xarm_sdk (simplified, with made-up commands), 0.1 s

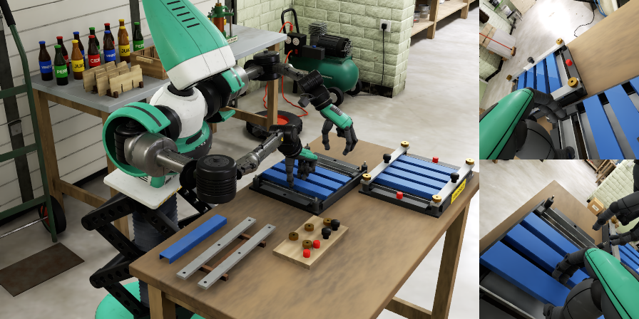R 400 140 44, 0 1 -100, 20 98 1, 39, tips 16 19 125, 24 74 125, 7 73 125, -10 42 57, -22 42 52. L 475 278 105, -1 0 -100, -100 -1 1, 44, tips 14 -17 124, 24 -76 126, 6 -76 126, -10 -40 66, -21 -39 60. Base. Camera 987 -1389 940, -41 79 -45, 89 45 0
right.set_servo_cartesian([400.3, 140.2, 43.9, 179.7, -0.2, 168.6])
right.set_gripper_position(349)
right.move_thumb(15.7, 18.7, 124.6)
right.move_index(24.4, 73.7, 125.3)
right.move_middle(7.3, 72.5, 125.4)
right.move_ring(-9.8, 41.9, 56.5)
right.move_little(-22.1, 41.8, 52.1)
left.set_servo_cartesian([474.5, 278.4, 105.1, 179.6, -0.1, -89.5])
left.set_gripper_position(392)
left.move_thumb(14.5, -17.1, 124.4)
left.move_index(23.8, -76.3, 125.7)
left.move_middle(6.4, -76.3, 125.8)
left.move_ring(-10.0, -40.2, 66.1)
left.move_little(-21.0, -38.8, 59.6)
base.move(0.0, 0.0, 0.0)

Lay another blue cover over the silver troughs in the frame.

right.set_servo_cartesian([400.5, 140.2, 47.0, 179.7, -0.2, 168.6])
right.set_gripper_position(360)
right.move_thumb(15.9, 19.2, 124.6)
right.move_index(24.7, 73.2, 125.2)
right.move_middle(7.2, 74.0, 125.6)
right.move_ring(-9.9, 41.9, 56.3)
right.move_little(-21.7, 41.6, 52.3)
left.set_servo_cartesian([474.6, 278.4, 105.0, 179.6, -0.1, -89.5])
left.set_gripper_position(393)
left.move_thumb(14.5, -16.9, 124.4)
left.move_index(23.8, -76.0, 125.7)
left.move_middle(6.3, -75.5, 125.7)
left.move_ring(-10.0, -40.2, 66.0)
left.move_little(-20.7, -38.8, 59.7)
base.move(0.1, 0.0, 0.0)
